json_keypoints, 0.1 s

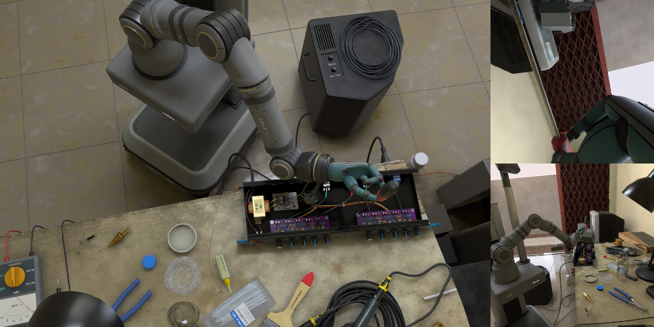R 130 654 908, 36 79 49, -90 43 -3, 6, tips 13 25 104, 13 49 106, 6 38 53. Camera 464 552 1806, -25 -17 -95, -56 83 0
{"arm": {"points": [86.3, 559.2, 848.3, 141.8, 648.2, 908.0, 118.3, 659.5, 907.3], "thumb": [13.4, 25.1, 104.1], "index": [13.1, 49.5, 105.5], "middle": [5.6, 37.9, 52.8]}}

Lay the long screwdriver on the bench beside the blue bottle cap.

{"arm": {"points": [86.2, 559.3, 848.6, 139.0, 649.6, 908.2, 121.0, 658.3, 907.6], "thumb": [14.5, 41.1, 99.0], "index": [16.0, 34.3, 99.7], "middle": [5.6, 38.0, 52.7]}}
